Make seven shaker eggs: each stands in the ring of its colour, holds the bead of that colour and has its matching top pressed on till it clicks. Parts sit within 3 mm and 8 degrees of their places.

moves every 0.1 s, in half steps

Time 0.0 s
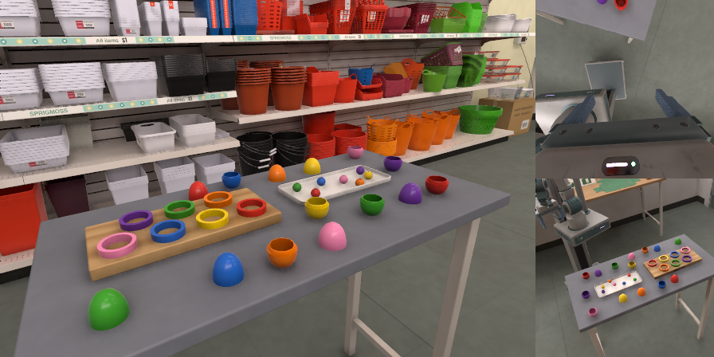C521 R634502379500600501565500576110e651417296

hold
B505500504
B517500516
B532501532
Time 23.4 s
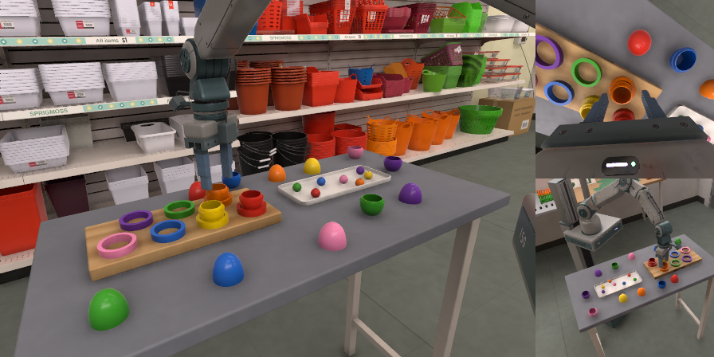C521 R472559405499600500545500589060e521464342

R505468569
R507482591e502534560
R509502601
R507516597
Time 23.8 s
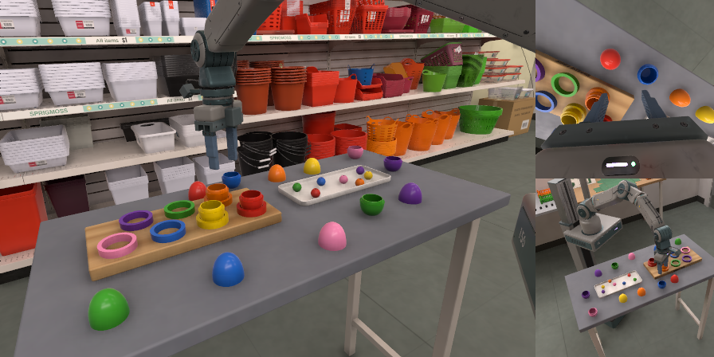C521 R473557424500600500545500589060e522470354

R508526579
R506532559
R501528536
R501518520
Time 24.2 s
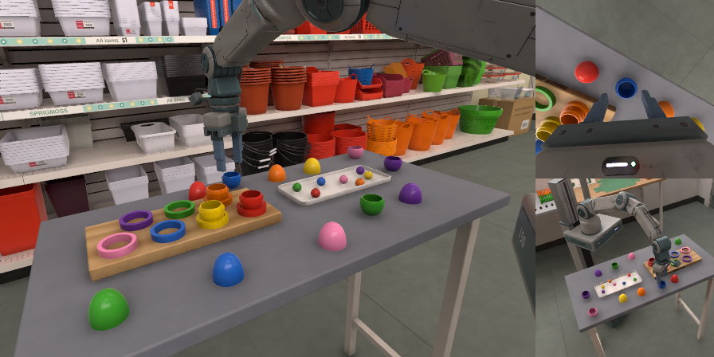C521 R475562435500600500545500589060e523480366

R499506508
hold
R500500500
R502500500
R502502500
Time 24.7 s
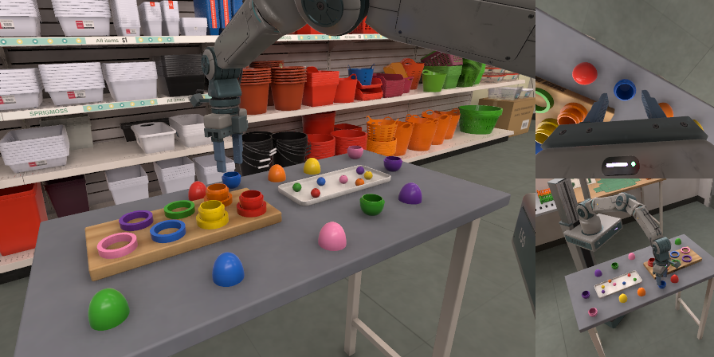C521 R475563436499600500545500589060e524481366

R500514500
R500526500
R500532502
R500530500
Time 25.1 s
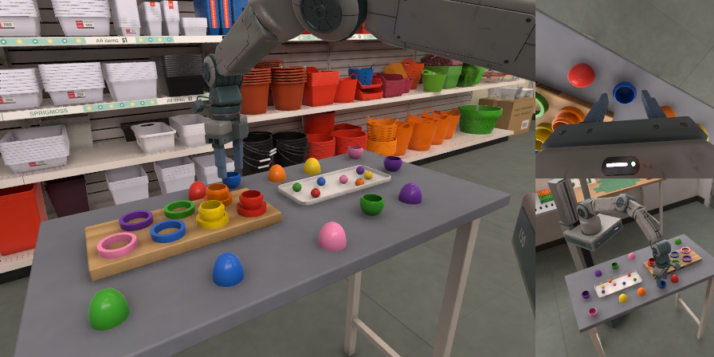C521 R475567436500600500545500589060e523484367

R500524500
R500516500
R500506500
hold
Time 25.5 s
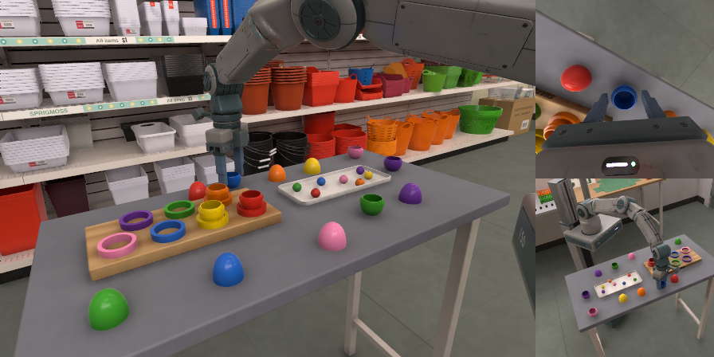C521 R475571436500600500545500589060e523486368

hold
R500500500
R500500500502500500481
hold
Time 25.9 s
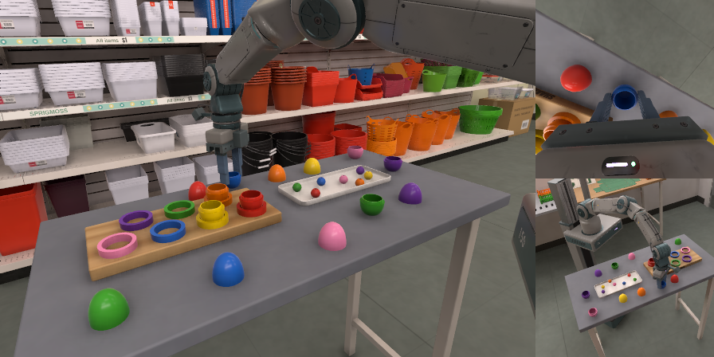C521 R475571436499600500545500589046e523485367

hold
hold
R500498500
R500484500
R500464498
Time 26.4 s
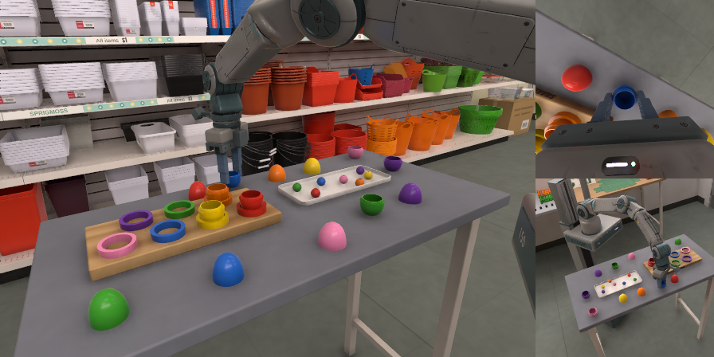C521 R475570436499600501545500589044e523485367

R497438488
R492422471e500452470
R482430445e494448451
R476452422498500500500e491450437
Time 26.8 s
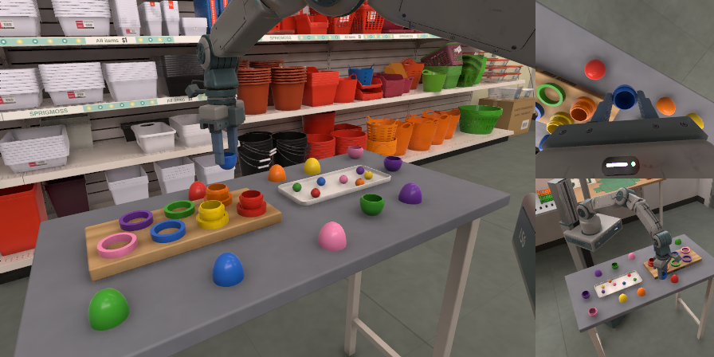C521 R473556430499600501546500589044e523475360

R471476406e487456429
R469490397e487464425
R470498393
R468500395
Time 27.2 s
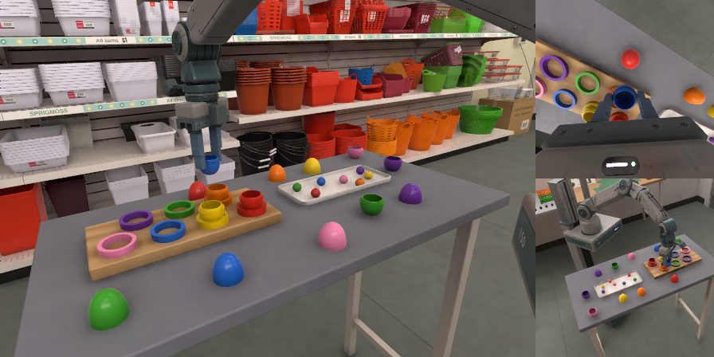C521 R466553409499600500545500589044e521467345

R468500395
R468502395
R469506397
R471512404e493498437
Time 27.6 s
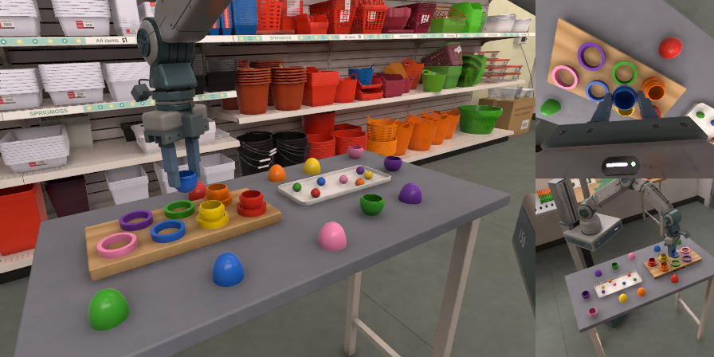C521 R459554386499600500545500589044e520462331

R478522420
R482528439
R489524463
R495518482
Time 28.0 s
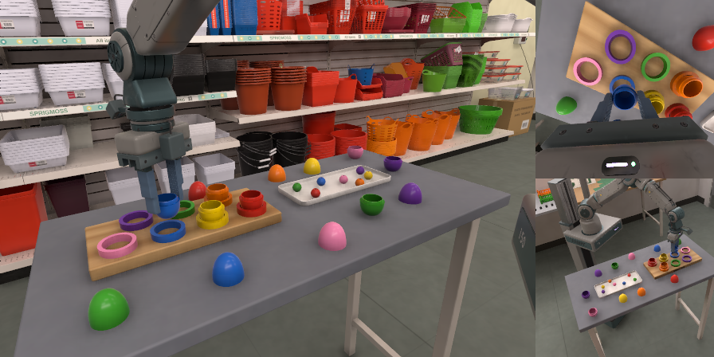C521 R455558373499600500545501589044e518464323

R498510494
hold
R500500500
hold
R500502500
R500512500
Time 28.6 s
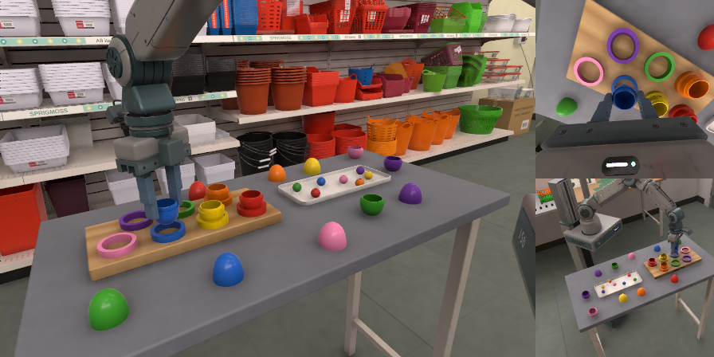C521 R455560372499600500545501589044e518464322

R500522500
R500526500
R500522500
R500516500
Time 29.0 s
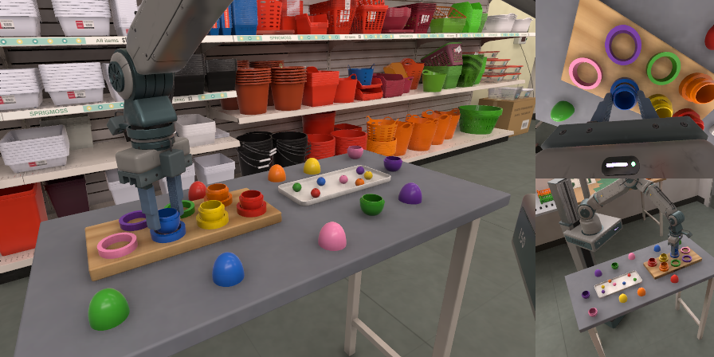C521 R455565372499600500545501589044e516467323

R500510500
hold
hold
R502500500500500500516
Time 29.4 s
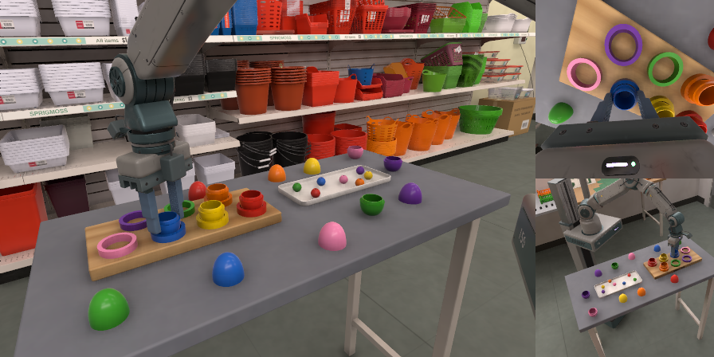C521 R455566372499600500545501589044e516467323

hold
R500500500
hold
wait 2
R500484502
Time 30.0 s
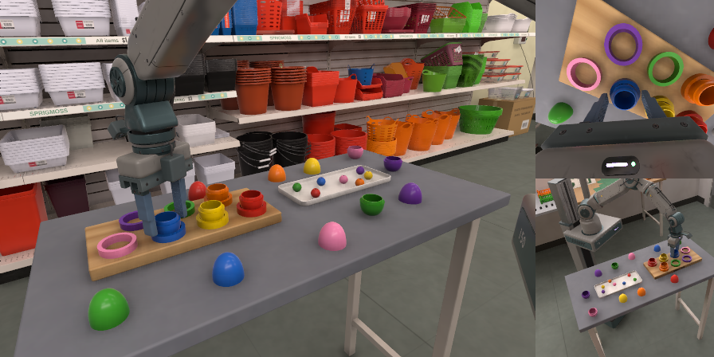C521 R455566372499600500545501589060e516467323

R504468502
R522458506
R545458511
R575468520
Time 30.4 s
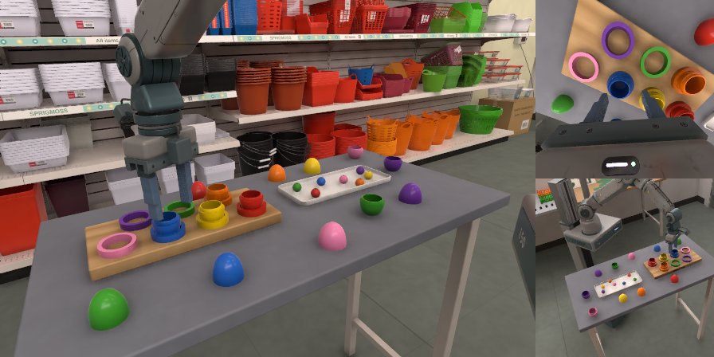C521 R459559373499600500545501589060e520460322

R596480525e538442497
R606490528
R606496528
R608500530
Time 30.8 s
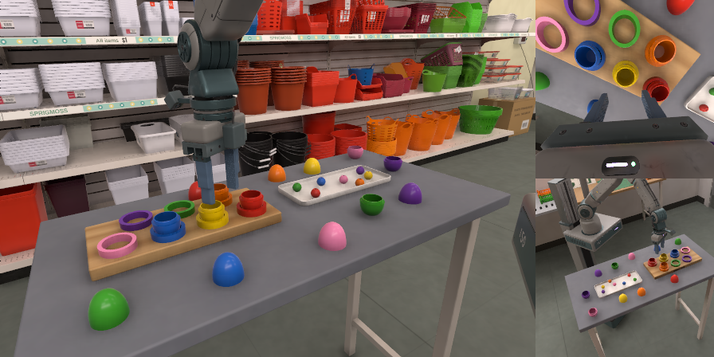C521 R481556378499600500545501589060e529448323

R608500530
R608498528
R608498528
R608500530e539470521
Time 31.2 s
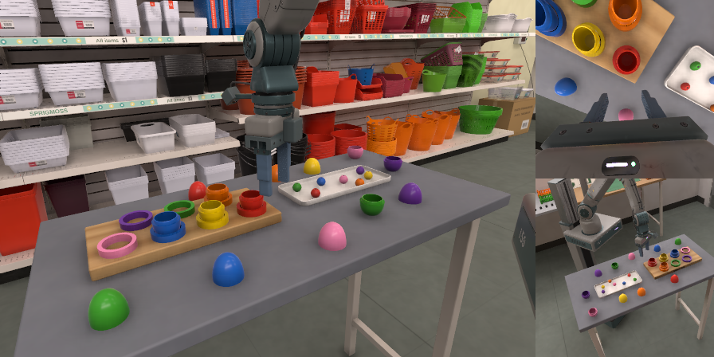C521 R504556385499600500545501589060e538439328

R608502530
R606504528
R606508528
R604514528
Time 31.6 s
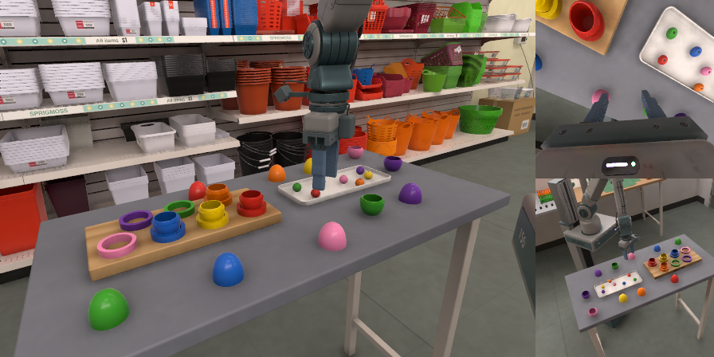C521 R527557391499600500545501589060e547434335

R598520525
R583524522
R565524517
R543520511
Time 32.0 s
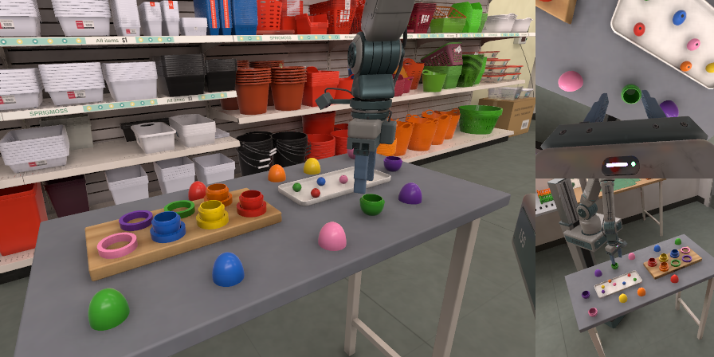C521 R545562395499600500545501589060e553432344

R528512506
R512506503
hold
hold
